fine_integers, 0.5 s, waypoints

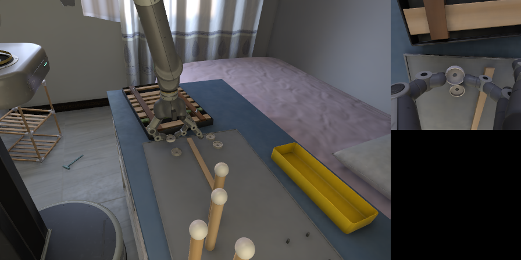R 535 35 819, 4 1 -100, 100 8 5, 30, tips 0 -29 158, 30 110 168, 0 24 160, -30 111 168. Base. Camera 406 -676 1366, 25 78 -57, 96 -25 7
53475,3492,81913,21068,22900,533,2987,0,-2924,15782,3034,11035,16785,0,2393,15999,-3034,11051,16777,0,0,0

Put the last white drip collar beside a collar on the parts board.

53497,3515,79716,21038,22863,555,1493,0,-2707,15696,3034,11028,16788,0,2064,15891,-3034,11099,16758,15,2,-1
